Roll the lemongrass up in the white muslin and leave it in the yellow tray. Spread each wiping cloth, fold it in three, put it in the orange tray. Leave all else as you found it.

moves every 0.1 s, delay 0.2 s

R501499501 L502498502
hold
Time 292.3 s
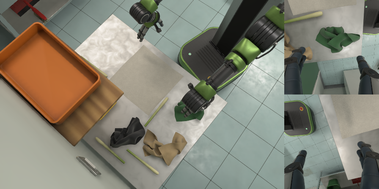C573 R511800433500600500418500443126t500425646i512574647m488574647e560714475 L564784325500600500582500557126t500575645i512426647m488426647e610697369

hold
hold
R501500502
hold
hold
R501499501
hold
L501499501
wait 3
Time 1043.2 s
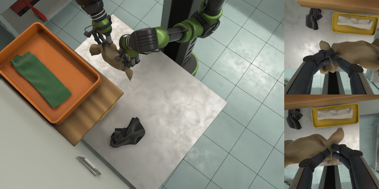C573 R455740387487598485425500566000t500492644i512508646m488507646e485729472 L482740363486598485425500566000t500506644i512495647m488492645e564729401

R473464512491500508500 L473464511491500509500
R469467511491500509500 L470467510490500509500
R467473510492500508500 L467473509492500507500
R466478509494500506500 L466479509494500505500
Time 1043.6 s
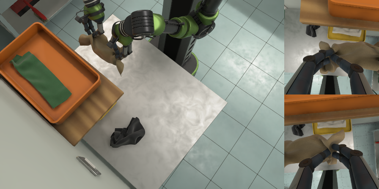C573 R445727391478594474425500566000t500492644i512508646m488507646e483729471 L472727366477594474425500566000t500506644i512495647m488492645e559729399

R464484507496500504500 L465484507496500504500
R463487505497500503500 L464487505497500504500
R463489502497500503500 L463489502497500504500
R464490499497500503500 L464491498497500503500
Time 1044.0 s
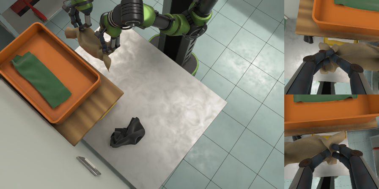C573 R432721393472591468425500566000t500492644i512508646m488507646e478729468 L460721369472591468425500566000t500506644i512495647m488492645e550727398

R468493493 L469493493
R473496487499501502500 L474496487
R478499483500501501500 L479499483
R482500481501500500500 L481501481501500500500
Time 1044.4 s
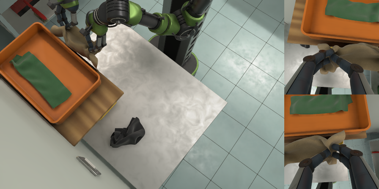C573 R420718391470589466425500566000t500492644i512508646m488507646e471727464 L448719367470589466425500566000t500506644i512495647m488492645e541724395

R483502480502500498500 L483502480502500499500
R484503481503500498500 L484503481503500498500
R484504481503500498500 L485503482503500498500
R485504482503500497500 L486504482503500497500
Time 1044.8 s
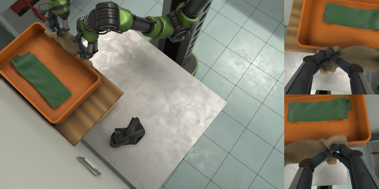C573 R413719384472590468425500566000t500492644i512508646m488507646e465724458 L441719360472590468425500566000t500506644i512495647m488492645e534721391

R486505483504500496500 L487505483504500497500
R488506485505500496500 L487506484505500496500
R488507485505500496500 L488508485505500496500
R489508486505500496500 L489509486505500496500
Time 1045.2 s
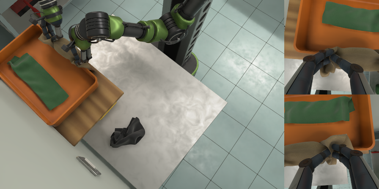C573 R408721378476593473425500566000t500492644i512508646m488507646e459721452 L436721354476593472425500566000t500505643i512495647m488492645e529717387

R491510488504500497500 L491510488504500496500t500480488
R493511490503500497500m500483492 L493510490504500497500
L496510494
R499506498
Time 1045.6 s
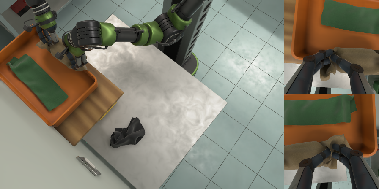C573 R405723375480595477425500566000t500492644i512509647m488506645e455718447 L432723350480595477425500566000t500505643i512495647m488493644e524714383

hold
hold
hold
hold
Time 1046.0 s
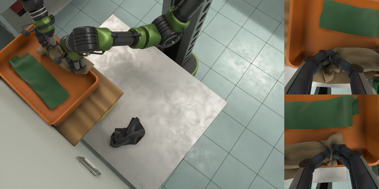C573 R404725374481596478425500566000t500492644i512509647m488506645e455718448 L432725349481596478425500566000t500505643i512495647m488492644e524714383

hold
hold
R500500498 L500501498
L501500499
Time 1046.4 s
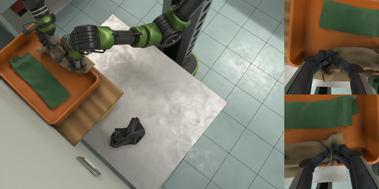C573 R404725374481596478425500566000t500492644i512509647m488506645e455718448 L432725349480596478425500566000t500505643i512495647m488492644e524714383

hold
hold
hold
hold
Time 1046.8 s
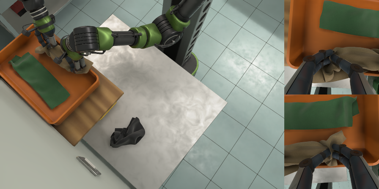C573 R404725374481596478425500566000t500492644i512509647m488506645e455718447 L432725349480596478425500566000t500505643i512495647m488492644e524714383

R500500499501500500500 L500501499
R498501497502500499500 L498501497501500499500
R496503495502500498500 L496503495502500498500
R494505494503500498500 L495504493503500497500
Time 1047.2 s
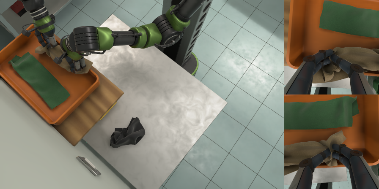C573 R403725373481596479425500566000t500492644i512509647m488506645e454717447 L431725349481596479425500566000t500505643i512495647m488492644e524714383

R493506493503500497500 L494506492503500497500
R492506493503500497500 L494506492503500497500
R493506493503500497500 L493506492504500497500
R493506494504500497500 L494506493504500497500
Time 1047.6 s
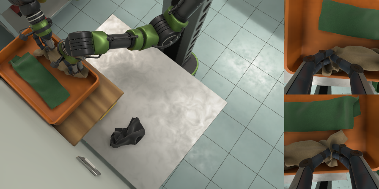C573 R401727371484597482425500566000t500492644i512509647m488506645e452715444 L429727346484597482425500566000t500505643i512495647m488492644e520711380

R494507494504500497500 L494506493504500497500
R494507493504500497500 L494507494504500497500
R494508494504500497500 L494508494504500497500
R495508494504500497500 L496509495504500497500
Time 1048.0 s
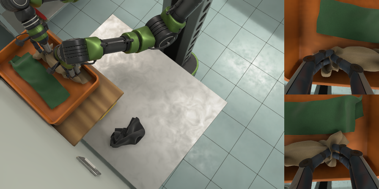C573 R398730369488598487425500566000t500492644i512509647m488506645e448712441 L426730344488598487425500566000t500505643i512495647m488492644e517707377

R497509496504500497500 L497509495504500497500
R498509496503500497500 L498509497504500497500
R499507498503500498500 L499507498503500498500
R500505499502500498500 L500505499502500499500
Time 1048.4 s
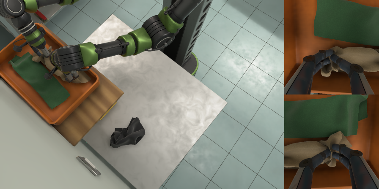C573 R396733367492599492425500566000t500492644i512509647m488506645e446710439 L424733342493599492425500566000t500505643i512495647m488492644e515704375

L501503500501500499500
L502501500
hold
hold
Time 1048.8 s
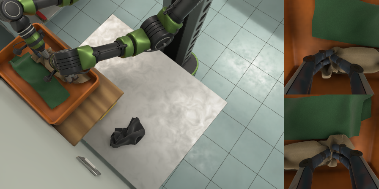C573 R396735366494600493425500566000t500492644i512509647m488506645e445709438 L424735342494600494425500566000t500505643i512495647m488492644e514703374

hold
hold
R503499501
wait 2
R502499501
hold
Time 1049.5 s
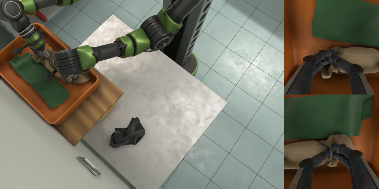C573 R396735367494600493425500566000t500492644i512509647m488506645e445709438 L424735342494600494425500566000t500505643i512495647m488492644e514703374

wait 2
L503499501
R502498501 L504498502
R502497502 L505497504501500500500
R502496503 L506497505501500499500
R503497503 L507497507501500499500
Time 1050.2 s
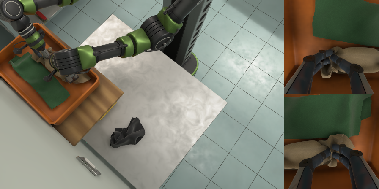C573 R396734367494600493425500566000t500492644i512509647m488506645e446709438 L425734342494600494425500566000t500505643i512495647m488492644e514704374

R503498503501500500500 L508498507501500499500
R504499503 L508500507501500499500
R504500503501500499500 L507501507501500499500
R503501502501500499500 L506502505
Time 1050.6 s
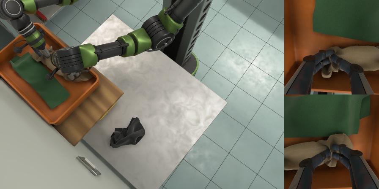C573 R397734368494600494425500566000t500492644i512509647m488506645e446709438 L427734344495600495425500566000t500505643i512495647m488492644e515705375

R502501502 L504502504
L503502502501500500500
hold
hold
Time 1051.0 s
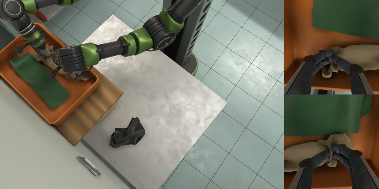C573 R397734368495600495425500566000t500492644i512509647m488506645e446709439 L428735346496600496425500566000t500505643i512495647m488492644e516706376

hold
R501498501t500520489i500484491m500486493 L503499500t500484491i500516491m500510495
R500498502t500503497i500498497m500501499 L504498499t500500498i500500497m500497500
R499498503t500484501i500515500m500517501 L505498498t500518502i500488499m500483502
R498498503t500477501i500521500m500522501 L505499498t500526503i500481500m500479503
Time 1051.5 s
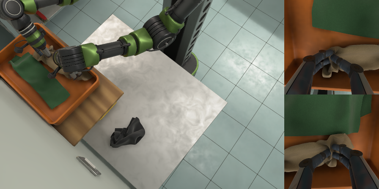C573 R397734368495600495425500566000t500492644i512509646m488507645e446709439 L428735346496600496425499566000t500505643i512495647m488492644e516706376

R498498503t500476502i500520501m500522501 L504499498t500526503i500475501m500481502
R498499503t500488501i500511501m500512501 L504499498t500513501i500483501m500490501
R498499503t500496500i500504500m500504500 L504498497t500504500i500491500m500496500
R498499503 L505499498
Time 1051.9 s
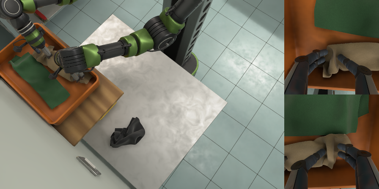C573 R396734369495600495425500566042t500470645i512528646m488528646e445709439 L429735345496600496425499566040t500530646i512475646m488472647e517706375

R499499503t500501500 L505499498t500499500
R499499504 L505499498
R499499504 L504499498
R498499503 L504499498
